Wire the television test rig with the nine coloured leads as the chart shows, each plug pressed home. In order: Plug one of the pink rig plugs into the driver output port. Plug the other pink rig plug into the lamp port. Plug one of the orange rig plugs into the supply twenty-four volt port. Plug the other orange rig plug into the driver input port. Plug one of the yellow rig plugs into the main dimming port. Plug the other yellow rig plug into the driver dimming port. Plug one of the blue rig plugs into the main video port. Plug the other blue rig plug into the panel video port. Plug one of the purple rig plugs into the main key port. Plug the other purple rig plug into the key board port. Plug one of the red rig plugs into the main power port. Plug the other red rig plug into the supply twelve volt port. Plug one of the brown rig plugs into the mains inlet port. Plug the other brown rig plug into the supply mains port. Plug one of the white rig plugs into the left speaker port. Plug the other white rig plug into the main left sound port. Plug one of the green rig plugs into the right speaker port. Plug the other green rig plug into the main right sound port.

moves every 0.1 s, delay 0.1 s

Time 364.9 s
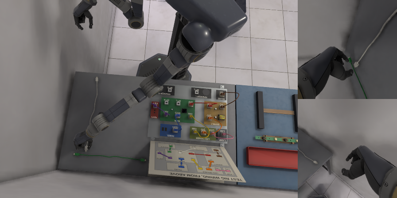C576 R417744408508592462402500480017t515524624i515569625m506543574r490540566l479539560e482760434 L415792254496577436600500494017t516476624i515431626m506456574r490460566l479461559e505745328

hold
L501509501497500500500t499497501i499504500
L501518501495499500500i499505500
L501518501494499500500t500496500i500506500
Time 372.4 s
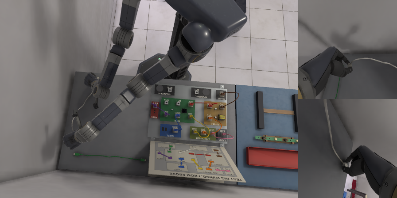C576 R422799353516584551404500529003t515532625i516558627m506543574r490540566l479539560e469738391 L408771268491598516589500546003t516467625i516442626m506456566r490458558l478459553e491730324

R499470492499500501500t501509497i502491497l501500497 L523476507501491500500
R498462490498501502500t501508498i501493498m500500497r500500497 L530468509501488501500t500491497i501509497
R496465491495503504500t501507498m500500497r500500497l501500497 L533464510501486501500t501489497i502510497m500499498r500500499e505512518
R493472492491506507500m500500497r500500497 L534463511501486500500t501488496i502512496r500499498l500499499
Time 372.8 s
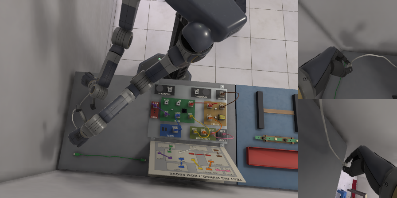C576 R421786348514586549405499530003t515533625i516557626m506544571r490540563l479539557e468736389 L419759270488598515581501559002t516467625i516442626m506456565r490458558l478459552e494737330

R491478494488507508500m500500497r500500497l500500498 L534463511502486500500t501487496i502513496
R490481495487507509500 L531465510502487500500t501486495i502515494m500500499
R490483496486507510500m500500497r500501498l500501499 L524473507501490499500t501486495l500500499
R490483496486508510500 L516482505501493499500
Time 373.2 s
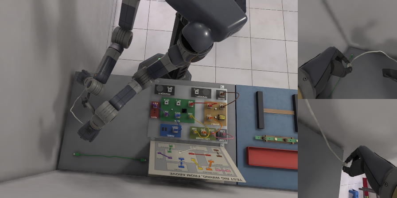C576 R416776344507595531409494540003t515532625i516557626m506544568r490540560l479539554e467737390 L432744275483598514567501574002t515466624i516442626m506455563r490457556l478458551e496740337

R490483495487508509500 L509491503
R490482494487507509500r499501499l500501499 Lt501488496i502513496m500500499
R491483495486507510500 L500499501500500500500t501492498i501508498
R491483495486508510500 L500499501t501493498i501507498m500500501l501500501
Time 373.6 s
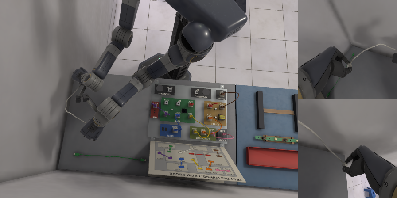C576 R411769340495599509415491552003t515532625i516557626m506544566r490541559l479541553e467739392 L435741275483598514563500577002t515466624i516442626m506455563r490457556l478458551e495740337

R491483495487508509500 Lr500501501
R491483495487507510500
R491483495486507510500 Lm500501501l500501501
R491484495486507509500
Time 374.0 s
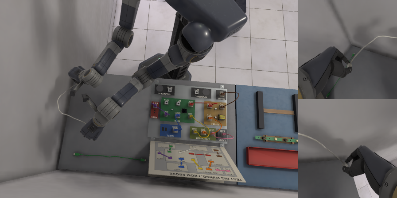C576 R406762337481598490423491564003t515532625i516557626m506544566r490542558l478541553e468740393 L435741275483598514563500577003t515466624i516442626m506455564r490458557l478458552e495740337

R491484495487508509500
R491484494487508510500
R492484494486507510500
R492485495487507509500
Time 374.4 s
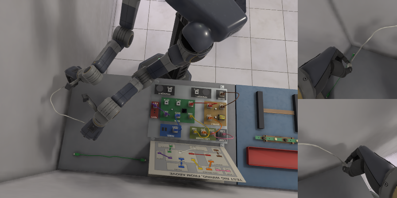C576 R401754333465590473432496574003t515532625i516557626m506544566r490542558l478541553e468740393 L435741275483598514563500577002t515466624i516442626m506456565r490458557l478459552e495740337

R494489497490505507500
R496492498494503505500
R498496500497502502500
hold
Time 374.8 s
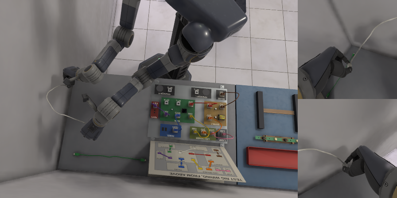C576 R398750331455582465438500578003t515532625i516557626m506544566r490542558l478541553e468740393 L435741275483598514563500577002t515466624i516442626m506456565r490458557l478459552e495740337

hold
R501499501
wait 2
B498500503
B493500510
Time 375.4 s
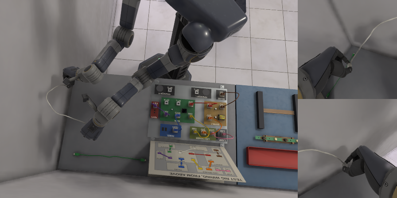C576 R398750331455582464438500579003t515532625i516557626m506544566r490542558l478541553e468740393 L435741275483598514563500577002t515466624i516442626m506456565r490458557l478459552e495740337

B485501521
B477501532
B470500542
B464500551
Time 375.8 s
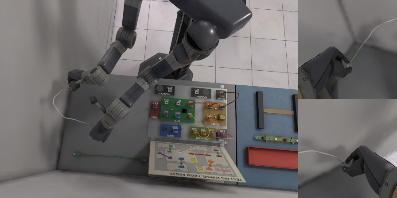C576 R408750326458582462434500575003t515532625i516557626m506544566r490542558l478541553e475740392 L448741273483598513559500581002t515466624i516442626m506456565r490458557l478459552e505740338

B458500559
B453500566
B450499571
B448499574
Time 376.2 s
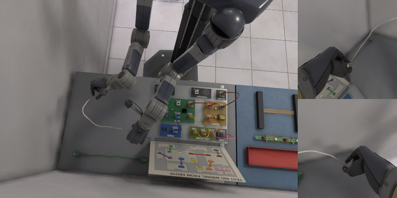C576 R440750315465582455421500562003t515532625i516557626m506544566r490542558l478541553e493740392 L489741270480598509543500590002t515466624i516442626m506456565r490458557l478459552e533740344

B446499576
B445499577
B446499576
B449499573
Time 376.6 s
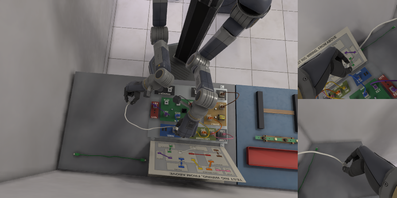C576 R483750309476582448409500542003t515532625i516557626m506544566r490542558l478541553e517740397 L542741277478598505521500598002t515466624i516442626m506456565r490458557l478459552e566740360

B452499568
B456499562
B461500555
B467500546
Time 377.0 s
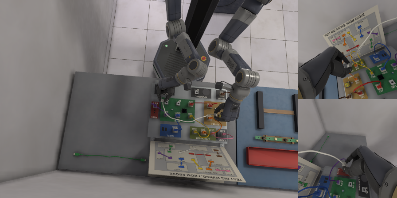C576 R523750314488582444402500521003t515532625i516557626m506544566r490542558l478541553e537740406 L586741294478598500500500600002t515466624i516442626m506456565r490458557l478459552e593740380

B474500537
B482500527
B490501515
hold
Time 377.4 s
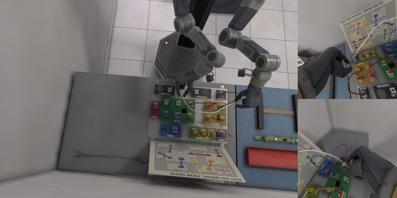C576 R544750320494582443400500510003t515532625i516557626m506544566r490542558l478541553e547740413 L609741308478598497488500599002t515466624i516442626m506456565r490458557l478459552e606740394

hold
hold
Lt500494498m500500501r500500501
hold
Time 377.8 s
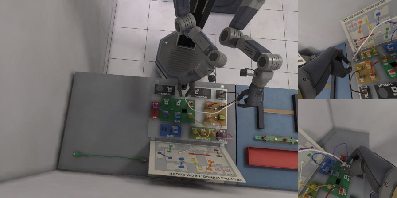C576 R545750319495582443400500509003t515532625i516557626m506544566r490542558l478541553e548740413 L611741308478598497487500599002t515466624i516442626m506456565r490458557l478459552e607740395

hold
hold
hold
hold
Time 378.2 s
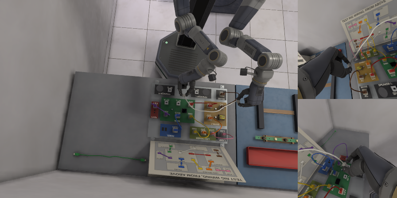C576 R545750320495582443400500509003t515532625i516557626m506544566r490542558l478541553e548740413 L611741309478598497487500599003t515467624i516442626m507456565r490458558l478459552e607740395

hold
hold
hold
R500508501499500501500t502509497i502492497m500501499 L494500497t501492498i502509497
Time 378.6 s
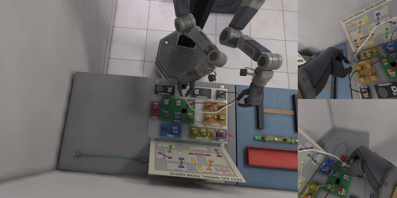C576 R545750320495582443400500509003t515532625i516557626m506544566r490542558l478541553e548740413 L611741309478598497487500599003t515467624i516442626m507456565r490458558l478459552e607740395

R500519500497500502500t502510497i502491497r500501499l500500499 L488500492500499500500t501491498i502510497m500499499r500500499
R500533500495501503500m500501498r500501498 L485500490t501490498m500499498r500499498l501499499
R500544499493501504500l500500498 L486500491500499500500
R501548499493501504500m500500498 L492499495l500499499
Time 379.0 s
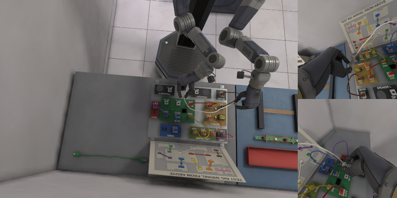C576 R545758319493579440400498510003t516533624i517557626m506545565r490542557l478541552e547743416 L607741305478598497486500599003t515466624i516442626m507455564r490458557l478459552e606739394

R501546500494501503500t501510497i501489496r500501499l500501499
R500540501496501502500t501512496i501487495
R500534501498500501500t502514495i502485494
R500524501t502516495i503484494
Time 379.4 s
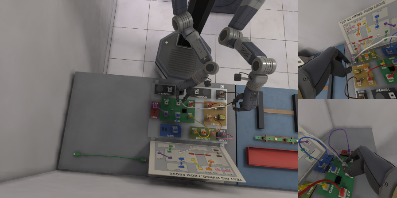C576 R545778318487573433401494512003t516533624i516557626m506545563r490543556l478542551e545746420 L605741304478598497485500599003t515466624i516442626m507455564r490457556l478458551e605738393

R500515501t502518494i503482493
R500506501t502516495i503484494
Rt501510497i502490496
R499499502t501509498i501491497
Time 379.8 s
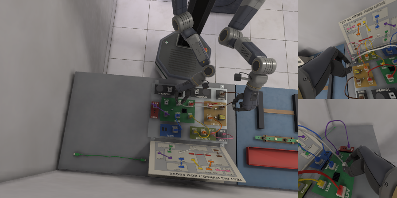C576 R545786318488573433401493511002t516533624i516557626m506545563r490543556l478542551e546746420 L605741304478598497485500599003t515466624i516442626m507455564r490457556l478458551e605738393

Ri501491497
hold
R498501501500498500500
R497504502500495501500
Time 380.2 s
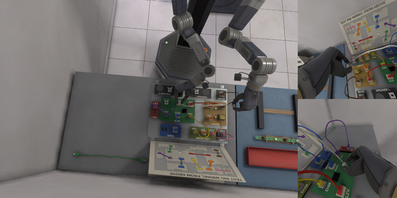C576 R545786318488573433401494511003t516533624i516557626m506545563r490543556l478542551e545746420 L605741304478598497485500599003t515466624i516442626m507455564r490457556l478458551e605738393

R498505503
R499504502
R501503501
R503502501
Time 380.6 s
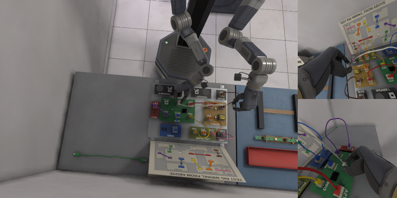C576 R545788319490573432400493507003t516533624i516557626m506545563r490543556l478542551e544747422 L605741304478598497485500599003t515466624i516442626m507455564r490457556l478458551e605738393

R503500501
R502500501
R499501501
R496501501
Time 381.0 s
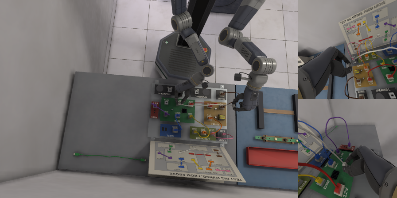C576 R546789318490573432401493507003t516533624i516557626m506545563r490543556l478542551e545747421 L605741304478598497485500599003t515466624i516442626m507455564r490457556l478458551e605738393

Rt501510497i501489496
R499501502t501512496i502487495
Rt500514495i502485495
Rt500516494i503484494 Lt502491497m500500499
